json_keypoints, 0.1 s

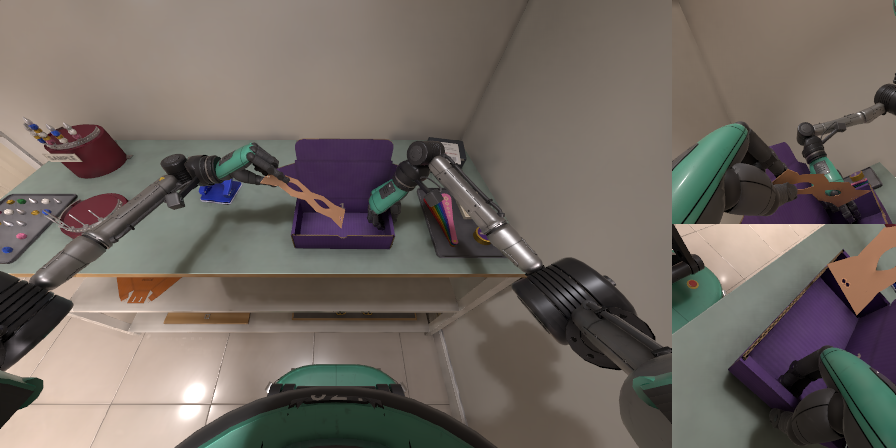R 515 -144 805, 4 -27 -96, -11 95 -28, 7, tips 15 39 124, 23 62 125, 7 60 123, -10 43 56, -22 42 51. L 510 121 966, -3 -85 -53, -11 53 -84, 0, tips 14 -40 125, 16 -53 126, 6 -45 63, -10 -43 56, -22 -42 51. Base. Head 0 46. Camera 127 0 1303, 61 0 -79, 0 -100 0
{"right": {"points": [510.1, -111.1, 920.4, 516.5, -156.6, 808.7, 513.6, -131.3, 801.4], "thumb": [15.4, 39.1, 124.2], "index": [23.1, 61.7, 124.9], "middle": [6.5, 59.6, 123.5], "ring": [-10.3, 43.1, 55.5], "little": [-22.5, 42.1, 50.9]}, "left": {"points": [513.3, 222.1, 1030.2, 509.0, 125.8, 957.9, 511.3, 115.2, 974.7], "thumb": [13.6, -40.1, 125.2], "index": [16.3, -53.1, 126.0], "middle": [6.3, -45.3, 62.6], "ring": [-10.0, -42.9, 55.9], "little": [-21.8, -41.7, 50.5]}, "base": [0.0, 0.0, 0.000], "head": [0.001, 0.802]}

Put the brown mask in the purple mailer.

{"right": {"points": [510.2, -110.9, 920.6, 516.5, -155.2, 808.6, 513.8, -132.2, 802.0], "thumb": [15.4, 39.6, 124.3], "ring": [-10.8, 43.1, 55.9], "little": [-21.8, 41.6, 51.3]}, "left": {"points": [513.3, 222.1, 1030.1, 509.0, 125.9, 957.8, 511.2, 115.3, 974.6], "thumb": [17.4, -61.3, 116.9], "index": [20.3, -32.4, 117.1], "middle": [6.3, -44.4, 62.7], "ring": [-10.1, -43.2, 55.7], "little": [-21.5, -41.7, 50.5]}, "base": [-0.2, 0.2, 0.000], "head": [0.001, 0.801]}
